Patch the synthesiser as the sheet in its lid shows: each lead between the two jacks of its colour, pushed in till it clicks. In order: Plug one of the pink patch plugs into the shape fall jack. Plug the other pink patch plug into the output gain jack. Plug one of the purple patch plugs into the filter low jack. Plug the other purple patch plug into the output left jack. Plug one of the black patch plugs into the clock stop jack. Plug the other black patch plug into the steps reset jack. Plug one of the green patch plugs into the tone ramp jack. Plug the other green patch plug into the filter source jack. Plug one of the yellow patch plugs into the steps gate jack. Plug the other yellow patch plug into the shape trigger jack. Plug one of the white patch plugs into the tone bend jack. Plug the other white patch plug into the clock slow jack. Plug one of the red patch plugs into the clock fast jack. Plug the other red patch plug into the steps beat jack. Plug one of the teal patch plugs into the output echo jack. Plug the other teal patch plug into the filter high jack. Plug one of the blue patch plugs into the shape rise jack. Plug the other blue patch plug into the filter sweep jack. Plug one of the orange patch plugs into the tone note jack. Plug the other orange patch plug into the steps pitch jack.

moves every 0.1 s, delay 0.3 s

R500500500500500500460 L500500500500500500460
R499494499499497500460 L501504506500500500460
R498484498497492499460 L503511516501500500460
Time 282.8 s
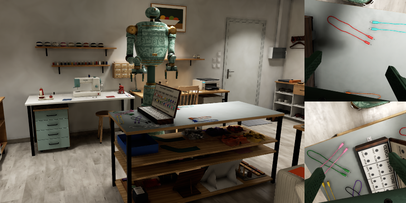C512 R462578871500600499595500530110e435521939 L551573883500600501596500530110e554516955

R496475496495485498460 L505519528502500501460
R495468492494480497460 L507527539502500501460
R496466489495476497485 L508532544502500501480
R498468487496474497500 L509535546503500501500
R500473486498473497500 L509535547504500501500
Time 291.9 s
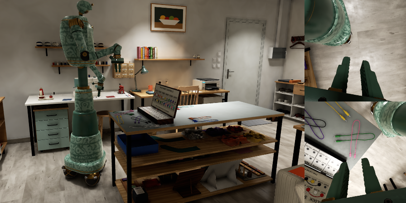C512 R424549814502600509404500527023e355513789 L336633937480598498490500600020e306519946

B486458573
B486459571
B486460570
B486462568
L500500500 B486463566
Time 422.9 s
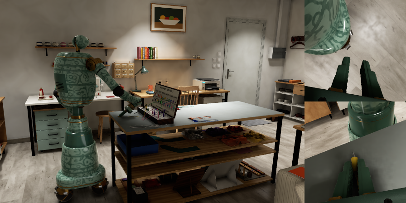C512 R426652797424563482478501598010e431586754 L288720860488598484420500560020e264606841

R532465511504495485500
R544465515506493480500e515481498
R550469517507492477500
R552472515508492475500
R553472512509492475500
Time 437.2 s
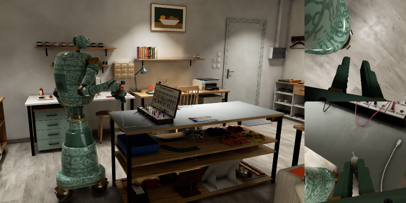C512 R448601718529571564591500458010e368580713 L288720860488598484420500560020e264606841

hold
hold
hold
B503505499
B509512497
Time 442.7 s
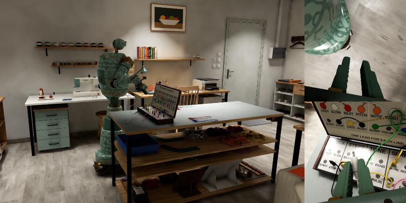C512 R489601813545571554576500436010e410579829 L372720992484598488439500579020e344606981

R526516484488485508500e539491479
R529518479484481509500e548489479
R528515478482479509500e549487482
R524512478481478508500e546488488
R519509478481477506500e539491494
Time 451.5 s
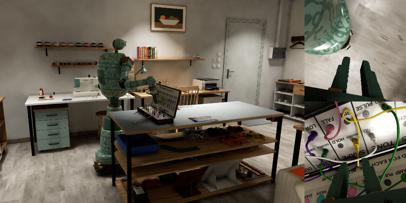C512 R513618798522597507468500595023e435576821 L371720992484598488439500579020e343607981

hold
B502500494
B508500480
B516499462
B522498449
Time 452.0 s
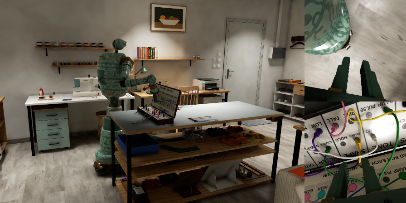C512 R512617798521597507466500594023e434576820 L372720992484598488439500579020e344607981

B525498442
B524498444
B520498452
B514499468
B506500486
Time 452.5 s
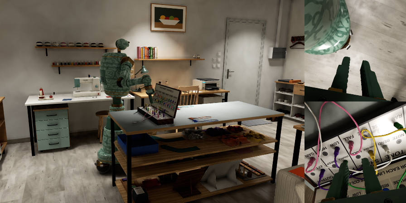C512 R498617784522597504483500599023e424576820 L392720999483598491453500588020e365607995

hold
hold
hold
hold
R488499495500494500500
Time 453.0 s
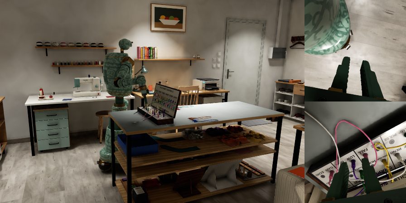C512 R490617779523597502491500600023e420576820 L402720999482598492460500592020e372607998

R473498490500487501500
R457500484500479502500
R447504481499474504500e485496503
R444514483497473507500e488502506
R447525485494473511500e491506508
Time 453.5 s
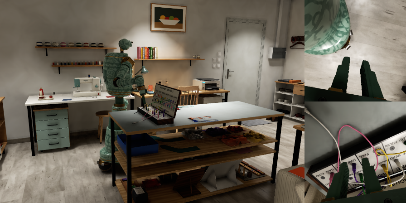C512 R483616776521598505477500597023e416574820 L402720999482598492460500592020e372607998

R457536484490477516500e498511510
R471543481486482520500e507514508
R493538475482489522500e521511500
R516527471480496523500
R535511477479500523500
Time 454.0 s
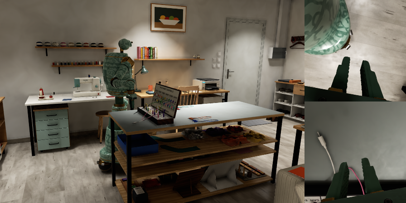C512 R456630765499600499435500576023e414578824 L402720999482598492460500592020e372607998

R545498485479502521500
R541491492482503517500
R531490496487503512500
R517493499493502506500
hold
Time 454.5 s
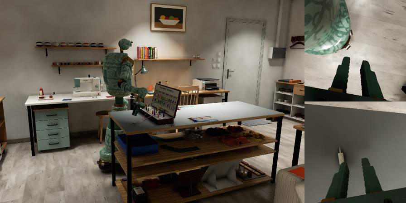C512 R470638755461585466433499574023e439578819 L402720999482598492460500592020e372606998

hold
hold
hold
hold
R497505497
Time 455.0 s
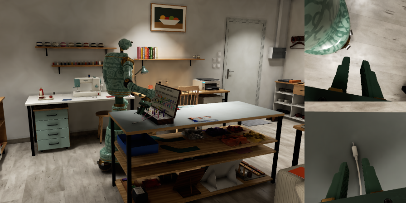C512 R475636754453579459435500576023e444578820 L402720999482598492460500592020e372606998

R491513491
R486521487
R484526485
R486526487
R491523491
R494519495
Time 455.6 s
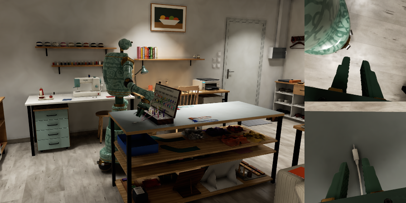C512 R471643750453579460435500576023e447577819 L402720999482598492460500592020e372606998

R497512497
R499507499500499500477
hold
hold
hold
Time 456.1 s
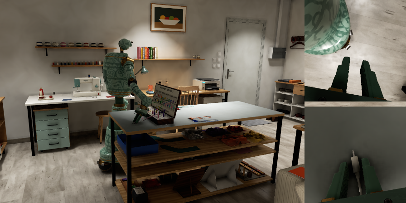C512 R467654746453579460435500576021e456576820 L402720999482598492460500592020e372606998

hold
hold
R499492501501501499500
R500480503503501497500
R502465507508502491500
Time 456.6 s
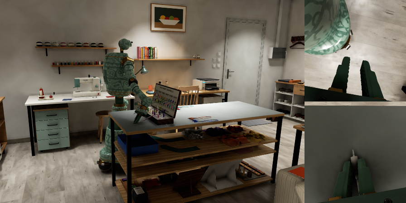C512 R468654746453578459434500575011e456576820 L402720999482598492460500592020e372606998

R504454512512504486500
R505452514515504482500
R505456515517504479500
R502457515518504478500
R498458514517502479500
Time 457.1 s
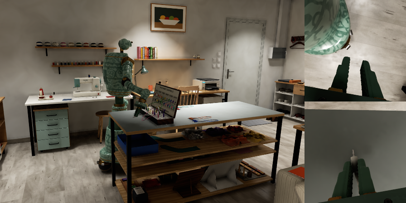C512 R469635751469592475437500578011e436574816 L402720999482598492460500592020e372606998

R495465511513501484500
R494475508509500489500
R496487504505500494500
hold
R500499501
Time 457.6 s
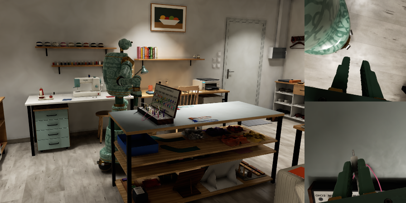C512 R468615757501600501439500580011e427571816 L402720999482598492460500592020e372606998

hold
hold
hold
hold
R500500500
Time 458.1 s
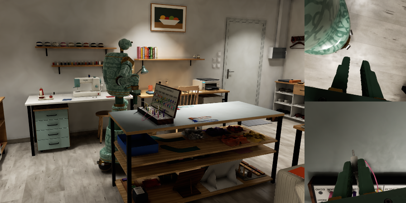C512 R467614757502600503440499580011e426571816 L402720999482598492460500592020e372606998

hold
R499500501
hold
R500500500
hold
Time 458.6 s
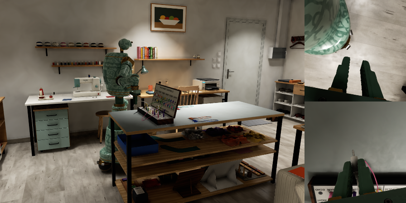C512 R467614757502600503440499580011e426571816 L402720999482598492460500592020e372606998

hold
B503501498
B506502495
B509504493
B512505491
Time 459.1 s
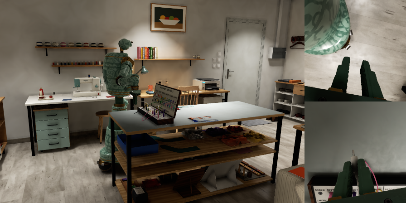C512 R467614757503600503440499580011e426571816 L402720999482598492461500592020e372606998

B515506488
B518507486
B520508484
B523509482
B526510480
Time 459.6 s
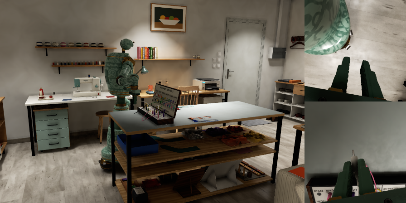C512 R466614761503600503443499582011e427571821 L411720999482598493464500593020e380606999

B529511478
B531512476
B533513475
B535513473
B536514472
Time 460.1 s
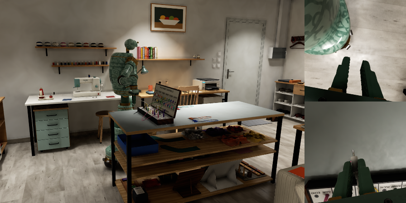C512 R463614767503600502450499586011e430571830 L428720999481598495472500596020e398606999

B538515470
B540515469
B542516468
B543516467
B543516466
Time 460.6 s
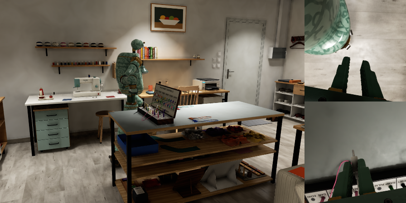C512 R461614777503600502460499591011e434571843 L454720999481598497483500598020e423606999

B544516466
B545517466
B545517466
B545517465
B545517465
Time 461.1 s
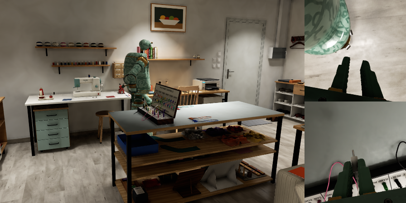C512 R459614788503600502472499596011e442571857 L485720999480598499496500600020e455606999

B544517466
B544516466
B543516467
B542516467
B541516468
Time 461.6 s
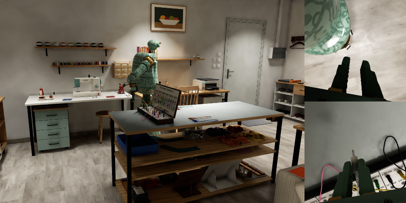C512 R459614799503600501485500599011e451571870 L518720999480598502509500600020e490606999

B540515469
B538514471
B536514472
B535514474
B533513475
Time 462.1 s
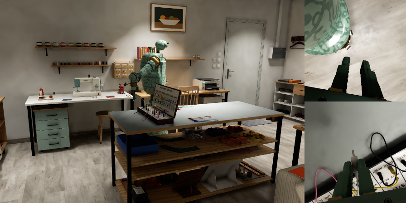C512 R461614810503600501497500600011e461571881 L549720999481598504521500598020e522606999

B530511476
B527510478
B525510481
B523509483
B520508485
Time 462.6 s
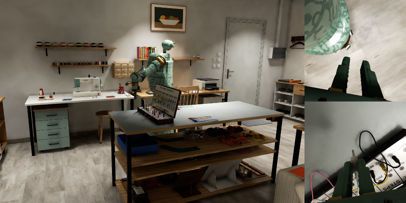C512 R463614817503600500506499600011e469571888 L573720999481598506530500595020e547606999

B517507487
B514506489
B511504491
B508503493
B506502496
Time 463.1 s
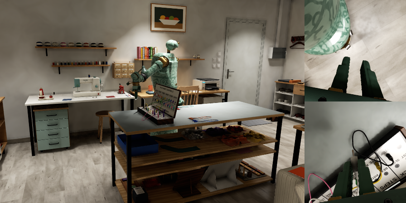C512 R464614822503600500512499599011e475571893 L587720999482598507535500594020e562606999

hold
hold
hold
R505495505499501495500
R512490510498503489500
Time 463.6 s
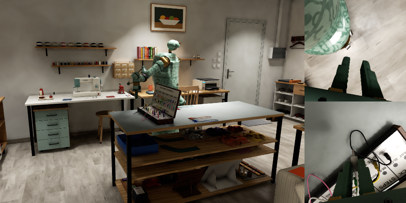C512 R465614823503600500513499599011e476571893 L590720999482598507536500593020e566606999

R520489518496505483500
R527491526495506477500
R533501533495507474500
R536513535494508473500e510533545
R535519531493508472500e523539541
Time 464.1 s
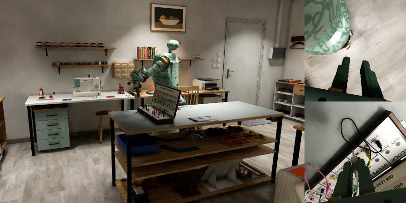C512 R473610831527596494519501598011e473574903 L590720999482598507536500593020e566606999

R531522525492508473500
R526531518492508477500
R521537513493506481500
R513534508496504488500e529519504
R505526504e519511497
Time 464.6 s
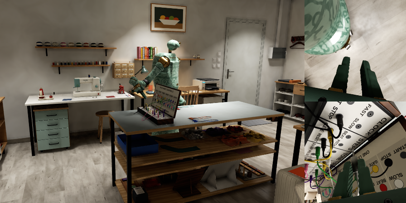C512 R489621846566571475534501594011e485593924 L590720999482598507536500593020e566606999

R502515501500500500500e508505497
hold
R500500500500500500500
hold
hold
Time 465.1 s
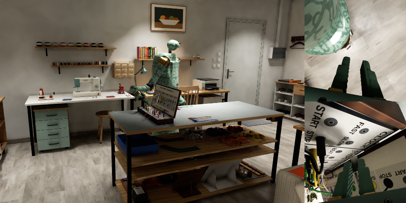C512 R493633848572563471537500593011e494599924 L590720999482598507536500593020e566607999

R499501500
R498502499
R499502499
R499503499
R499504499
R500505499
